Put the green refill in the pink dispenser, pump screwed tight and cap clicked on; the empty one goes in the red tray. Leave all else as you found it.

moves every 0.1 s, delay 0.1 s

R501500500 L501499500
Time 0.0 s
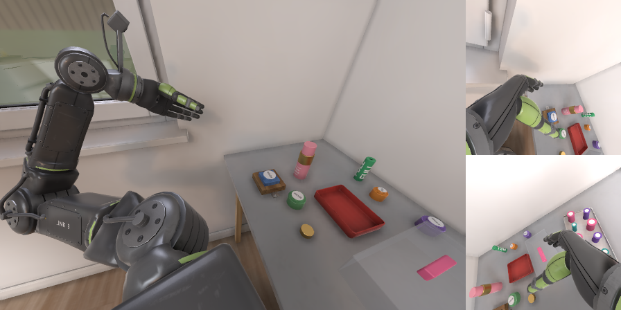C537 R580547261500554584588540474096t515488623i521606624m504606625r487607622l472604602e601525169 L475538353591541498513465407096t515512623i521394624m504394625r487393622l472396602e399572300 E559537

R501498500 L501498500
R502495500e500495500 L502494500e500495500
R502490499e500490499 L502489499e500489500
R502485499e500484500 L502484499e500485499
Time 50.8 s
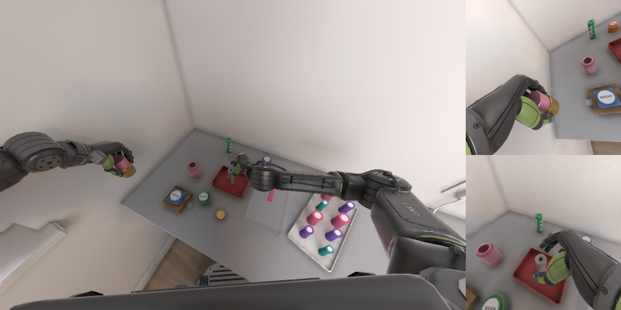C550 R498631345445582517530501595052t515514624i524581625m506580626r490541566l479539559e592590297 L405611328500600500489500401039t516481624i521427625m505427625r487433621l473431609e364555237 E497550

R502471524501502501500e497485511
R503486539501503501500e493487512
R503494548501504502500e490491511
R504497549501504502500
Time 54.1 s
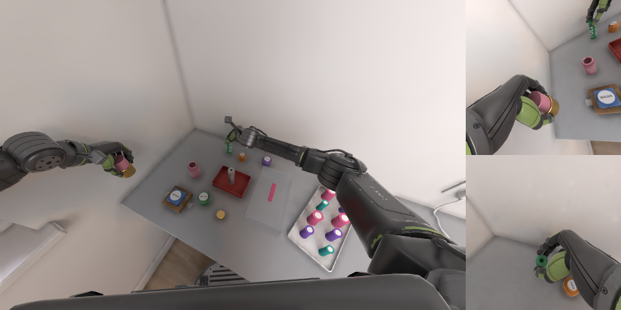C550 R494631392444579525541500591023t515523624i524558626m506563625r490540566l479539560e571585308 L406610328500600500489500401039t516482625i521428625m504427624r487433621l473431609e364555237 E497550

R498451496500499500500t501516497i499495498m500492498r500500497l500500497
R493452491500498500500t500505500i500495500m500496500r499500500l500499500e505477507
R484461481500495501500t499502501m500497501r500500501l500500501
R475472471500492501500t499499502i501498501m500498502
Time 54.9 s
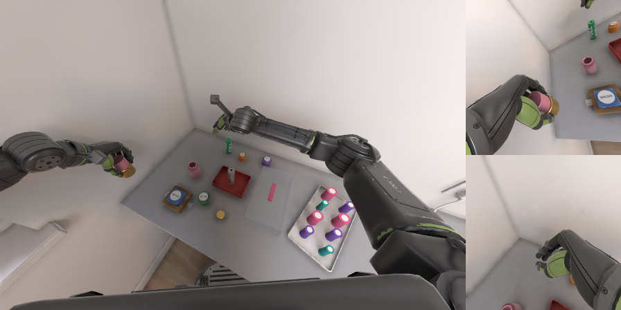C550 R477608374439577517527500596002t515535625i524551626m506553626r490540566l478539560e570578311 L406610328500600500489500401039t516482625i521428625m504427624r487433621l473431609e364555237 E497550

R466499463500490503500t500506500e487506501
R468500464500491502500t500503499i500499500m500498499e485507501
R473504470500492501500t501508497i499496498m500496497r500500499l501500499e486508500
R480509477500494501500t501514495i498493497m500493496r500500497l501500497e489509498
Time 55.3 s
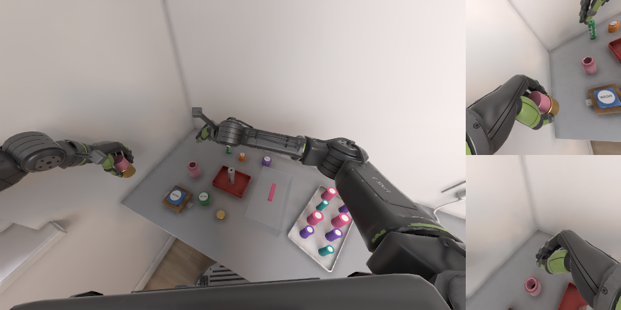C550 R462608359434575508513500599000t515540625i524551626m506551626r490540566l478539560e565581312 L406610328500600500489500401039t516482625i521428625m504427624r487433621l473431609e364555237 E497550

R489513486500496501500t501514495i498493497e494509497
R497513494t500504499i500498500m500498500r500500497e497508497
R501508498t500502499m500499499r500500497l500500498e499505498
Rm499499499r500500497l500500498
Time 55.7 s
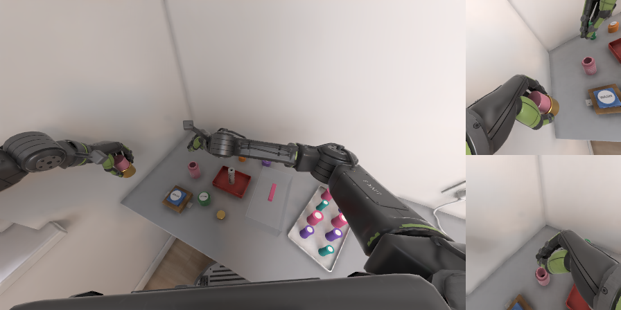C550 R458614354434575505508500600000t515542624i524550626m507550625r490540563l479539557e563584310 L406611328500600500488500401039t516482625i521428625m504427624r487433621l473431609e364555237 E497550

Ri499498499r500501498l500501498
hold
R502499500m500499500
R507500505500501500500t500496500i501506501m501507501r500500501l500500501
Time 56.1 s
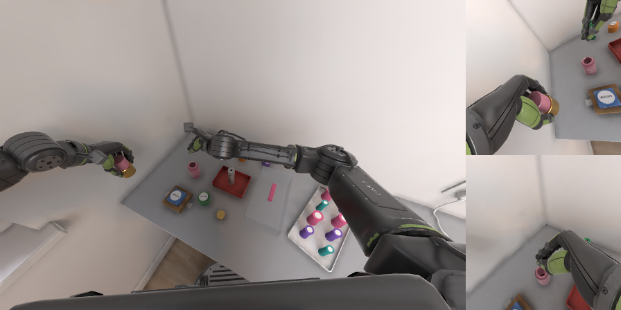C550 R458614354434575505508500600000t515541624i523550625m506550625r490541560l479540554e563584311 L406611328500600500488500401039t516482625i521428625m504427624r487433621l473431609e364555237 E497550

R514501510500503500500t500482501i502518502m501521502r500500503l500500503
R523502517500505499500t500473500i502526501m500528500r500500504
R530503523500507499500t500475500i500521499m500525499r500500504l500500503
R533504525500508499500i499516498m500514499e515495499
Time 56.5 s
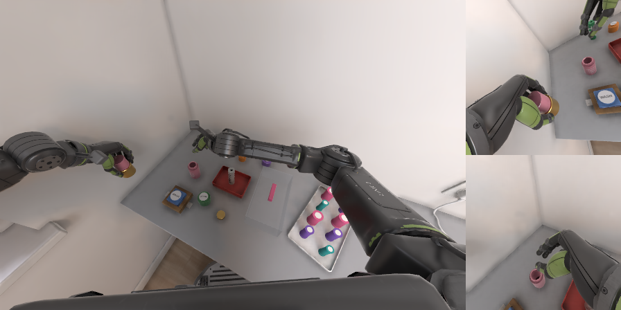C550 R465615360435575509514500599034t515522625i525570627m507572626r490541564l478540557e568584310 L406611328500600500489500401039t516482625i521428625m504427624r487433621l473431609e364555237 E497550

R534505525500508499500t500494500
R534504526500508499500i499505500r500500501l500499501
R533504526500507498500
R533504526500507498500
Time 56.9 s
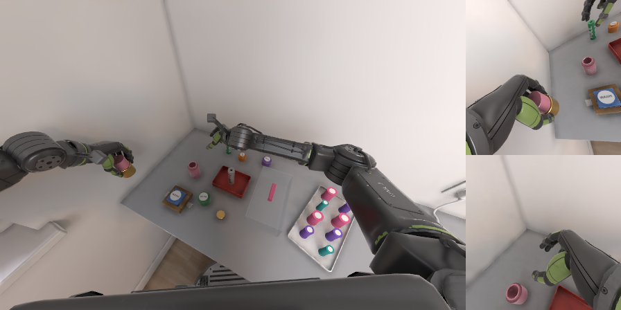C550 R481618373438577517526500596054t515512624i524581626m507581625r490540566l478539559e574583309 L406610328500600500489500401039t516482625i521428625m504427624r487433621l473431609e364555237 E497550

R534504526500508499500
R534505526500508499500e508496499
R533506525500508498500e506495500
R526510520500506499500e502500499
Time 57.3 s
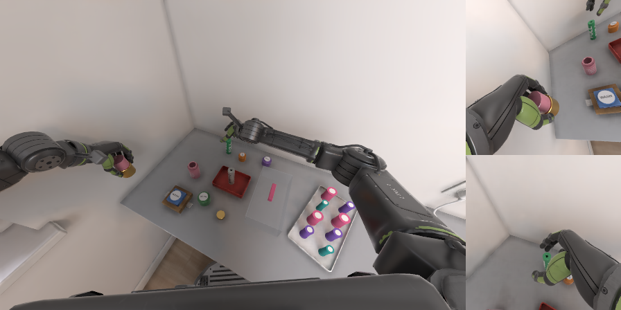C550 R494620384441578523536500593054t515512624i524581626m507581625r490540566l478539559e578581308 L406610328500600500489500401039t516482625i521428625m504427624r487433621l473431609e364555237 E497550

R518516513500504499500e499505498
R511518507
R505515502500501500500
R501508499
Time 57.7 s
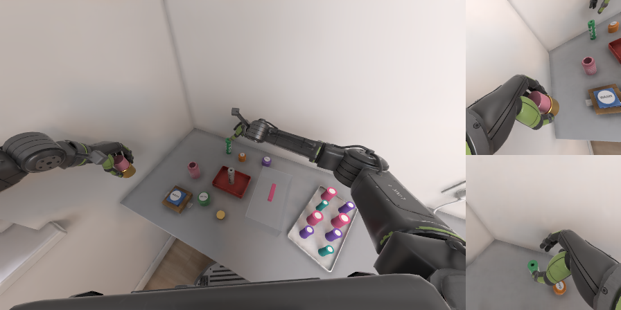C550 R501627389444579525540500591054t515512624i524581626m507581625r490540566l478539559e578584307 L406611328500600500489500401039t516482625i521428625m504427624r487433621l473431609e364555237 E497550

R500502499
hold
hold
R498502499
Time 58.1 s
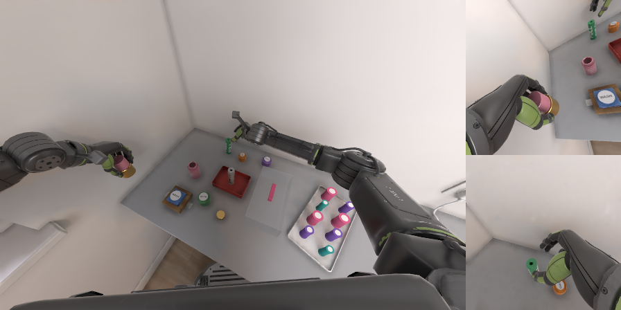C550 R501629389444579525541500591054t515512624i524581626m507581625r490540566l478539559e578585306 L406611328500600500489500401039t516482625i521428625m504427624r487433621l473431609e364555237 E497550

R495507499
R492511499
R491513500t500506500i500495500m500495500
R490514502
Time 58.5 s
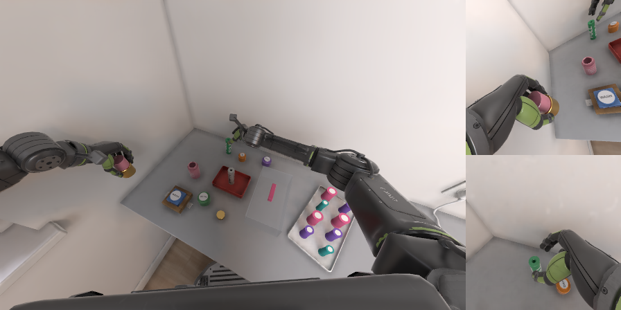C550 R497634390443579525541500591049t515515624i524579626m507579625r490540566l478539559e574587307 L406611328500600500489500401039t516482625i521428625m504427624r487433621l473431609e364555237 E497550

R491513503i500495500m500495500
R493510502t500504500i500494500m500495500
R495508501t500504500i500494500m500495500 Lt504462488
Rt500504500i500494500m500495500
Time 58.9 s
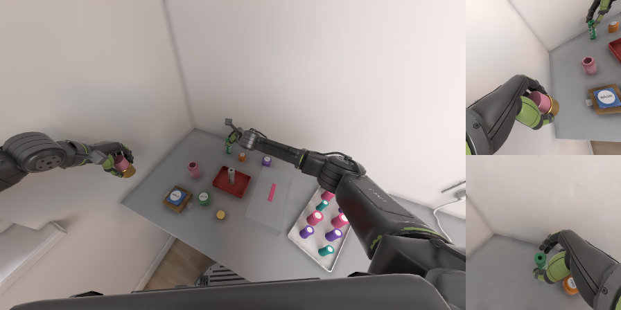C550 R494639391444579525541500591039t515519624i524573626m507573625r490540566l478539559e569590307 L406611328500600500489500401039t516482625i521428625m504427624r487433621l473431609e364555237 E497550

R500500500t500504500i500494500m500495500
Rt500504500i500494500m500495500
Rt500504500i500494500m500495500
Rt500505500i500494500m500495500
